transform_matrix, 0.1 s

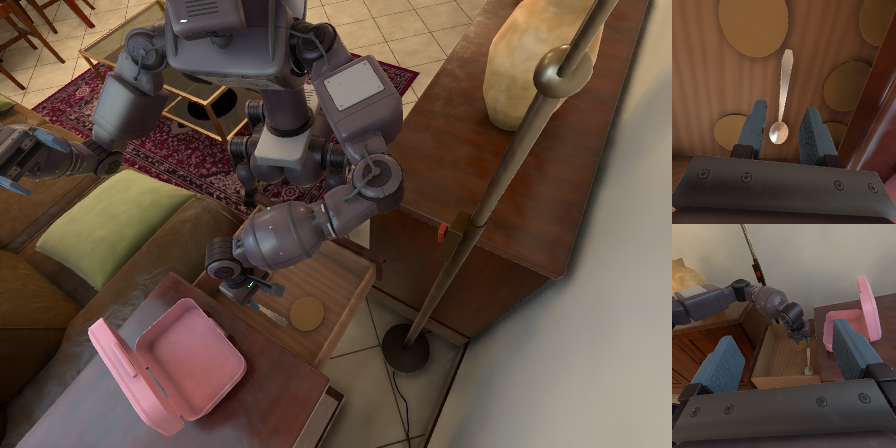R 692 -222 455, 23 97 0, 97 -23 -8, 94. L 780 152 125, 12 17 -98, 91 -41 4, 36. Camera 981 446 892, -48 -16 -86, -19 98 -8
right matrix: 0.083 0.970 0.230 0.692 -0.019 -0.230 0.973 -0.222 0.996 -0.085 0.000 0.455; gripper: 0.094
left matrix: 0.393 0.912 0.120 0.780 0.896 -0.409 0.175 0.152 0.208 0.039 -0.977 0.125; gripper: 0.036

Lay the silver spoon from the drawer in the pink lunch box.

right matrix: 0.082 0.970 0.230 0.692 -0.020 -0.229 0.973 -0.222 0.996 -0.085 0.000 0.455
left matrix: 0.343 0.935 0.086 0.779 0.909 -0.354 0.221 0.152 0.237 0.003 -0.971 0.094
